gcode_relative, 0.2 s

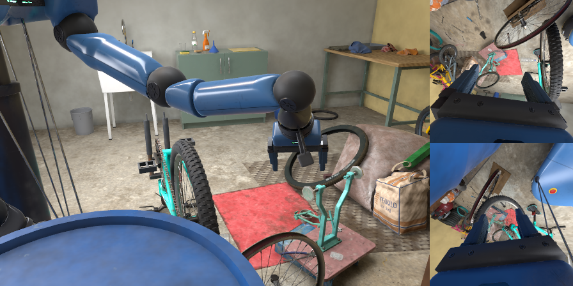R 335 -17 710, 20 55 -81, -84 -33 -43, 60. L 702 400 939, -16 47 -87, -86 -49 -11, 94. Base. Camera 1033 -219 1270, -64 67 -38, 73 69 -2

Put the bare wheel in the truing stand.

T2 G91 G1 X-5.1 Y3.9 Z-41.0 A0.2 B0.8 C-4.4 S60.0
M100 (base) 0.0 0.1 0.1
